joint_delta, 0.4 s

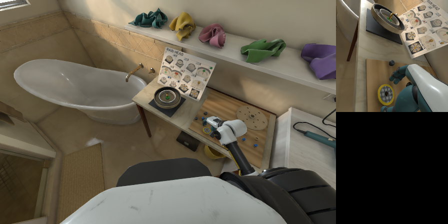R joints -19 29 120 28 -60 0, 354 -303 883, 0 0 -100, 97 25 0, 60, tips 15 10 124, 23 84 125, 6 85 126, -10 40 66, -21 39 60. Torso joints 458. Base. Head -6 56. Camera 60 -12 1549, 56 -6 -82, -11 -99 0

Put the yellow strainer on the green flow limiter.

R502482475496516478501t500500500m500500500r500500500l500500499 B500500500
